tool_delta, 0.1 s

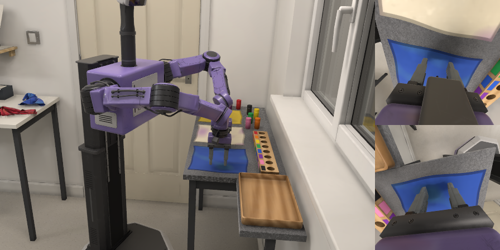R 145 678 1353, -1 100 0, -99 -1 10, 50. L 170 678 1546, 0 100 1, 99 0 -10, 50. Base. Camera 1515, 1 36 93, 100 -2 0

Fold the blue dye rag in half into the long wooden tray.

R500501515500500500500 L500500515500500500500 B500500500
